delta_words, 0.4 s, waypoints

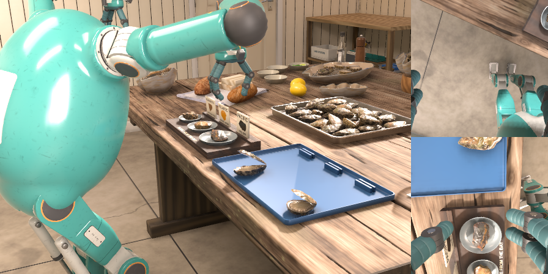R 61 327 1385, 0 100 -1, -93 0 -37, 59, tips 0 -39 145, 12 38 147, -12 38 147. L -327 201 1828, 0 100 0, 67 0 -74, 126, tips 0 75 145, 12 -74 147, -12 -74 147. Base. Camera 531, -1 31 95, 100 4 0

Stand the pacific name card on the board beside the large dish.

R left 4 down 2 near 12 tipaway 0 open 1t500500500i500500500m500500500 L right 0 tipaway 0 B500500500
